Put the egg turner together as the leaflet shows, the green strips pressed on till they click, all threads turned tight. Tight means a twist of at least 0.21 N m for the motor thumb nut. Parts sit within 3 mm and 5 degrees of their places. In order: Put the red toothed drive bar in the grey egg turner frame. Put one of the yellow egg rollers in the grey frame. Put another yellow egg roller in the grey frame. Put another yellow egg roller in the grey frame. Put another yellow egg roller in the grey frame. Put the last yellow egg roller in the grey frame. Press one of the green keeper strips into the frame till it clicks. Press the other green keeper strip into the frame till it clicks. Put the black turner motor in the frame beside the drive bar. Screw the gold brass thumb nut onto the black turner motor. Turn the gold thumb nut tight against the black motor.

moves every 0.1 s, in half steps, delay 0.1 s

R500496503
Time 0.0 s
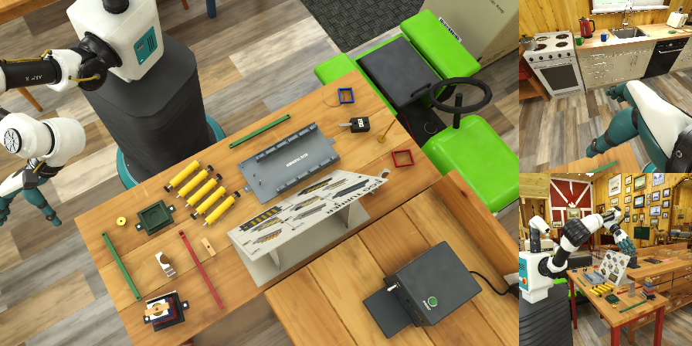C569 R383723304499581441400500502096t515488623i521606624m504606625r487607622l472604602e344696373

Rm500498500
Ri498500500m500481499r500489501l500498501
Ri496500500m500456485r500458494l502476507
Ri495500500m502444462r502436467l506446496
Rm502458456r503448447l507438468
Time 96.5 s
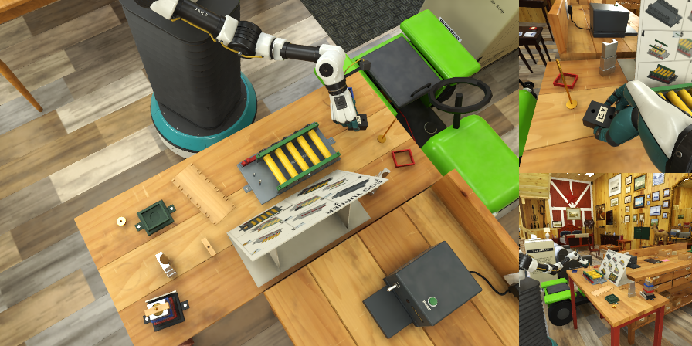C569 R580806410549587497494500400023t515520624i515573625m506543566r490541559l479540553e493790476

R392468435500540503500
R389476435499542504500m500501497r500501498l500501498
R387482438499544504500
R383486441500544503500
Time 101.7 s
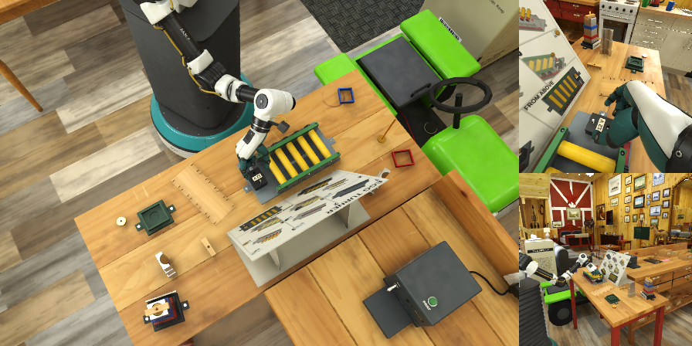C569 R506806368526586456415499447035t515512624i515582626m506543575r490540566l479539559e466807451

Rt500481500i505517500m498525542
Rt500479498i506520498m499549543
Rt500484498i506514498m500557528
Rm502538509
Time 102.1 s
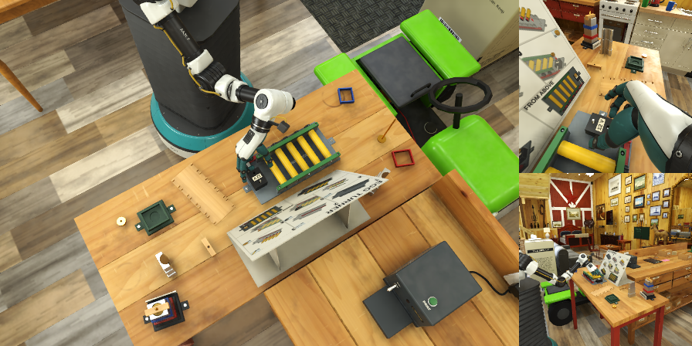C569 R506806368526586456415499447081t515493624i520602625m504576621r490540566l479539559e466807451

Rm502520501
Rm501507500
hold
hold
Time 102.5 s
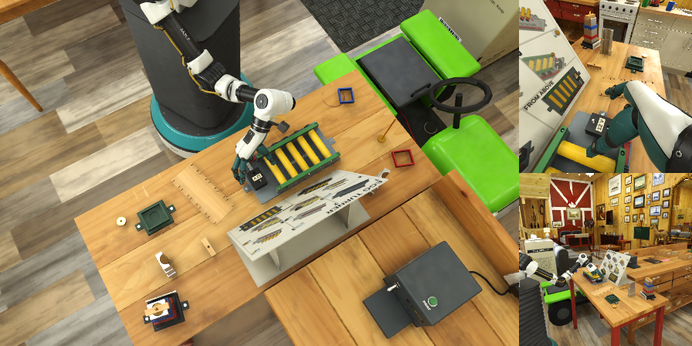C569 R506806368526586456415499447096t515488623i524606624m506606625r490540566l479539559e466807451

R482494495502498501500t500511502i500495501m500494500
R461494483503496502500t500517502i500488501m500488500
R432496468507496505500i500487501
R410496457508494506500t500511500i500489500m500489500
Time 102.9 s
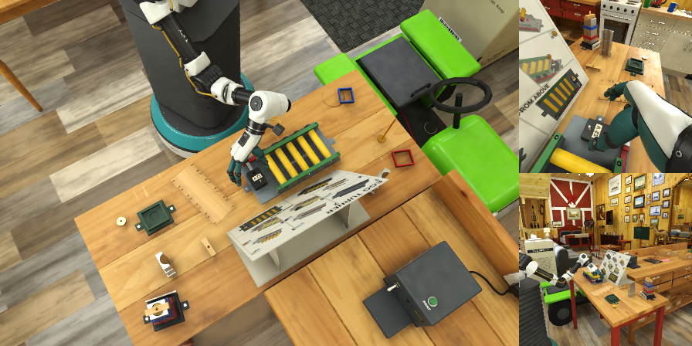C569 R498806364526587459416499445078t515502625i524595626m506596625r490540566l479539559e460808447

R394496449510492507500t500510500i500489500m500488500
R387494446511492508500t500512500i500489500m500488500
R383494448513494509500t500512500i500489500m500488500
R381496451513496509500t500504500m500492500
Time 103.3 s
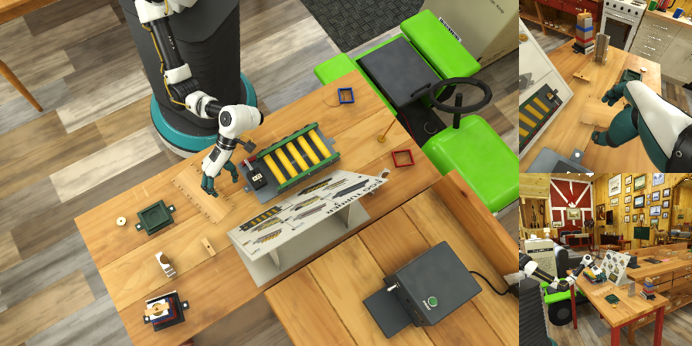C569 R472807351522592469420499440049t515517625i524580626m506581626r490540566l479539559e439806433

R381500454515498510500t501511498i500494499m500493498r500500499l500500499
R380500455516502511500t500502500i500496500m500495500r500501500l500501500
R380502458516506511500t500502500m500498500r500500501
R378502462516508511500t501518496i499488499m500489498r500500499l501500499
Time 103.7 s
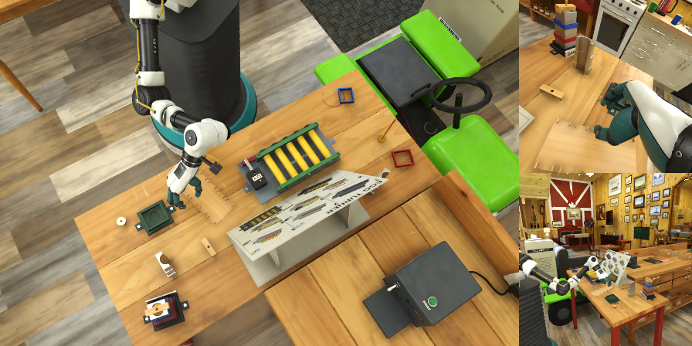C569 R446808341514597480419500442039t515520625i523575626m506575625r490540566l478539559e416797424

R376500465516510511500t500501500i500499500m500499500r500499500l501500500
R378498469516512511500t500496500
R377500473516514511500r500500501l500500501
R378502476518514510500
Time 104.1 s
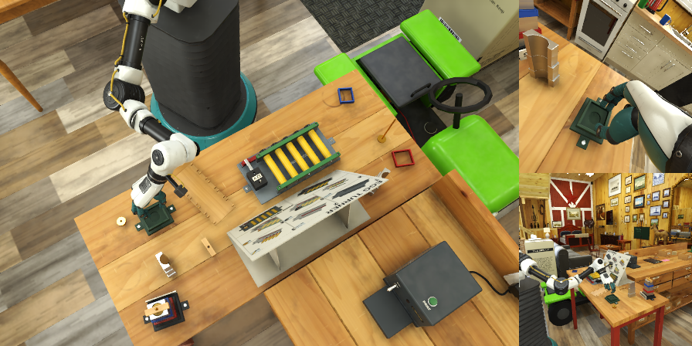C569 R420809334505600492414500449038t515521624i523574625m506574625r490540566l479539559e400784420

R388506478516514509500
R405514483513512506500
R440522492508508506500
R470524498502504504500
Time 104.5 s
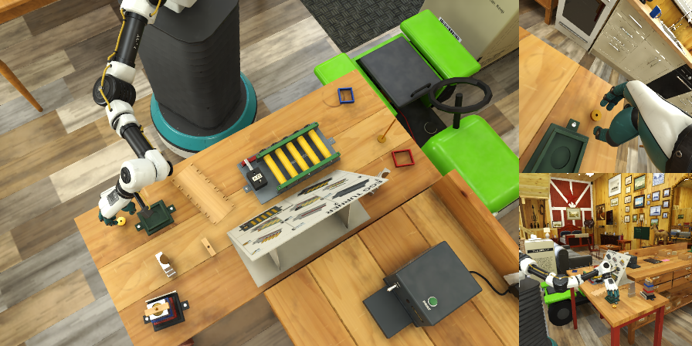C569 R403814331501600500410501456039t515520624i524574625m506574625r490540566l479539560e398780418

R491516503
R499504504
hold
hold
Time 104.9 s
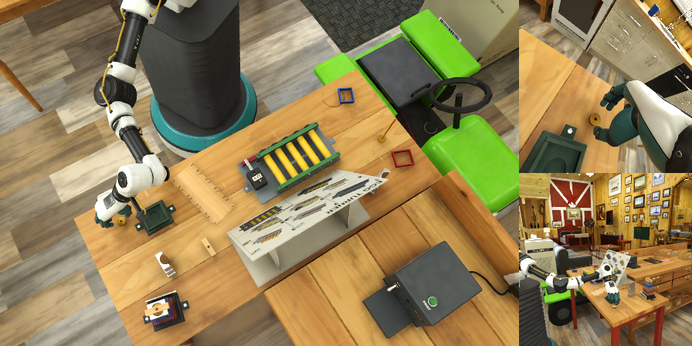C569 R402815330500600500410500456039t515520624i524574625m506574625r490540566l479539560e399781419

hold
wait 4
R497514508500502500500
R495530507
R495538507
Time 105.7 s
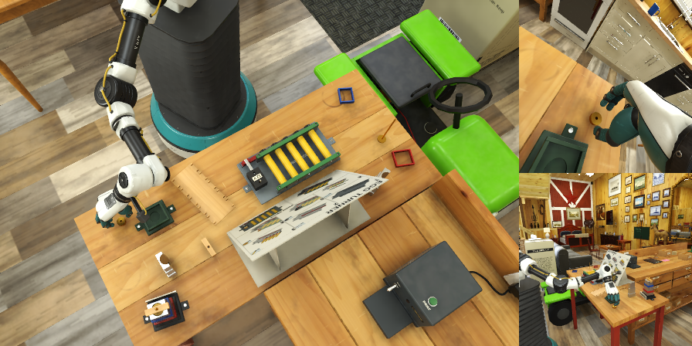C569 R402819331500600500410500457039t515520624i524574625m506574625r490540566l479539560e399782419

R498530503500500500500
R499516504
hold
hold
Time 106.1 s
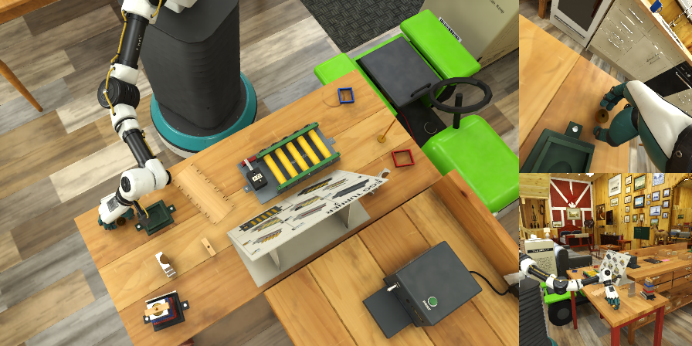C569 R402824331500600500410500457039t515520624i524574625m506574625r490540566l479539560e400784420

hold
Rt500506500i500494500m500494500
Rt500512500i500488500m500488500
Rt500512500i500488500m500488500
Rt500505500i500497500m500496500
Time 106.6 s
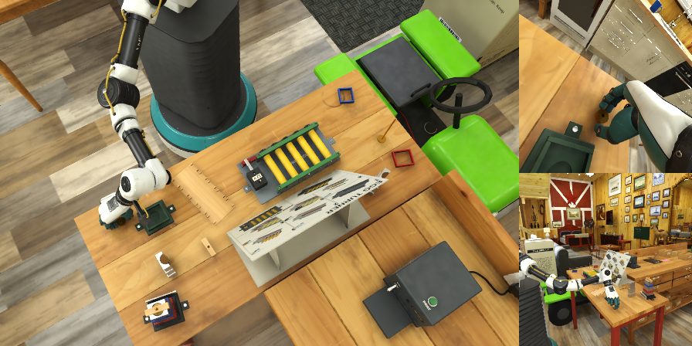C569 R402824331500600500410500457022t515528625i524565626m506564626r490540566l479539560e400784420

Rt500503499i500499499m500499499r500500499l500500499
Rt501509497i499497498m500497498r500500497l500500497
R499494504t501513496i499494498m500495497l501500497
R501476506r500500497
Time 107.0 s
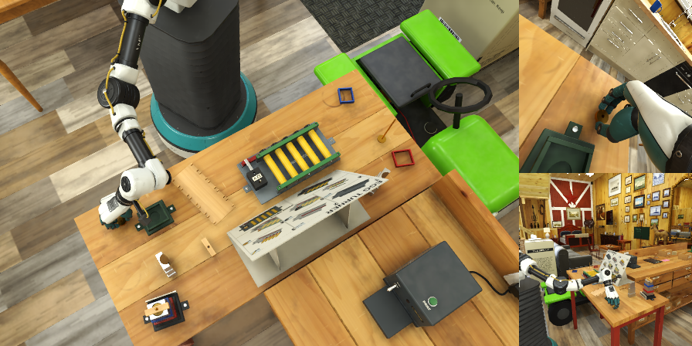C569 R402824331500600500410500457021t515529624i524565625m506565625r490540564l479539557e400784420

R505456506500496500500t501512497i499492499m500493498r500500497l501501498
R528442509500484500500i499492498l500500498
R552440512502470501500r500500497l500500498
R582448515502454501500i499493498r500500497l500500498
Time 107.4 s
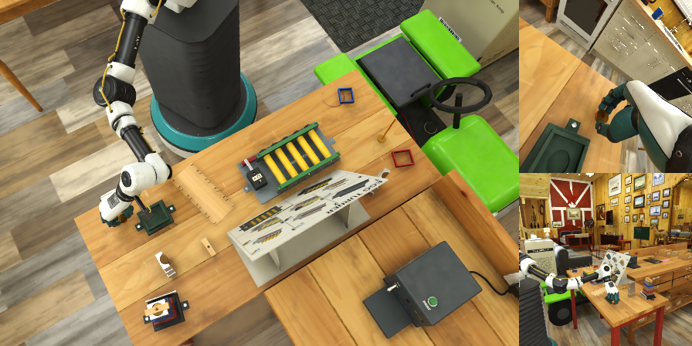C569 R408814332499600501415500447020t515529624i524564625m506564625r490540561l479540555e397781419

R602462518502442501500
R616474522502434501500i499494498r500501497l500501498
R618480523501434498500
R617482528501432498500
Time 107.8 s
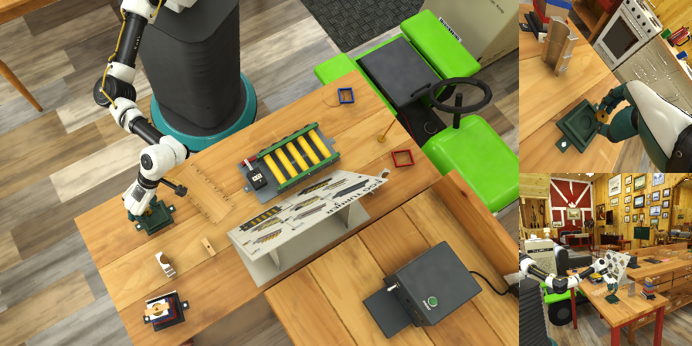C569 R431808336498600501447500415020t515529624i524564625m506564625r490540558l479540552e399783420

R613482530500432500500r500501499l500501499
R614484536500430500500
R612484539501430498500
R608486541501432496500r499501499l500501499
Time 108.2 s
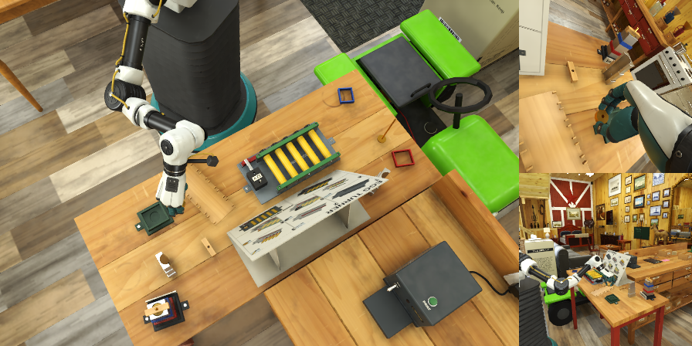C569 R455805343497600500495500400020t515529624i524564625m506564625r490541557l478541552e405789421

R608486544501432496500
R606488544500432497500
R607490543501432498500
R602494542501432498500
